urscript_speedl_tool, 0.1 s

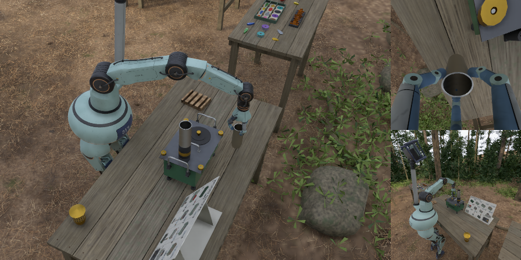R 294 1406 1390, 0 100 0, -27 0 96, 50, tips 0 -30 146, 29 18 146, -30 18 146. Base. Camera 1575, 3 71 70, 100 -5 0

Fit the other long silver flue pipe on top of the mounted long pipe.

speedl(in_tool([0.047, -0.007, -0.262, 0.01, -0.02, -0.14]), a=5)
rq_move(193)
set_thumb([0.000, 0.000, 0.000])
set_index([0.000, 0.000, 0.000])
set_middle([0.000, 0.000, 0.000])
set_base([0.000, 0.000, 0.00])
